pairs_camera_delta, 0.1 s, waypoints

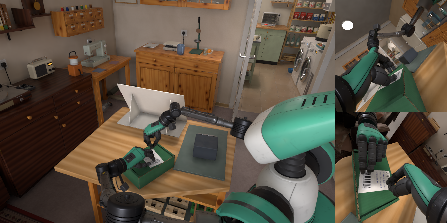R -76 168 1076, -3 87 49, -100 0 -6, 0, tips 12 42 122, 23 49 125, 5 51 126, -10 41 60, -22 40 55. L -79 224 1001, 51 33 80, -58 82 3, 12, tips 15 -33 124, 23 -60 126, 6 -60 126, -10 -40 66, -21 -39 59. Base. Camera 791, 3 -87 -49

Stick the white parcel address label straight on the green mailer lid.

R: position x=+26 y=-2 z=+6 rotation rx=-0.4 ry=+8.3 rz=+4.7 thumb thumb_x=-1 thumb_y=+1 thumb_z=+0 index index_x=+0 index_y=+0 index_z=+0 middle middle_x=+0 middle_y=-1 middle_z=-1 ring ring_x=+0 ring_y=+0 ring_z=-1 little little_x=+0 little_y=+0 little_z=+0 | L: position x=-1 y=+0 z=-1 rotation rx=-0.2 ry=+0.2 rz=+0.0 grip=-1 thumb thumb_x=+0 thumb_y=-1 thumb_z=+0 index index_x=+0 index_y=+0 index_z=-1 middle middle_x=+0 middle_y=+0 middle_z=+0 ring ring_x=+0 ring_y=+0 ring_z=-1 little little_x=+1 little_y=-1 little_z=-1 | base forward=+0 left=+0 turn_left=+0.0
